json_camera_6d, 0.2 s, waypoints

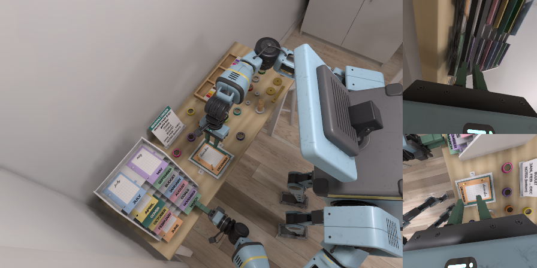R 42 37 1111, -6 62 78, -81 -49 32, 30. L -15 307 1158, -80 -50 31, -9 -43 -90, 14. Base. Camera 1224, -9 -44 -89
{"right": {"position": [0.042, 0.037, 1.111], "rotation": [-0.583, 0.613, -0.533, -0.810, -0.490, 0.322], "gripper": 0.030}, "left": {"position": [-0.015, 0.307, 1.158], "rotation": [-0.588, 0.751, -0.300, -0.085, -0.426, -0.901], "gripper": 0.014}, "base": [0.000, 0.000, 0.000]}

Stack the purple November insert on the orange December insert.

{"right": {"position": [0.042, 0.037, 1.110], "rotation": [-0.582, 0.613, -0.534, -0.810, -0.490, 0.321], "gripper": 0.030}, "left": {"position": [-0.029, 0.310, 1.157], "rotation": [-0.586, 0.753, -0.301, -0.085, -0.426, -0.901], "gripper": 0.014}, "base": [0.000, 0.000, 0.000]}
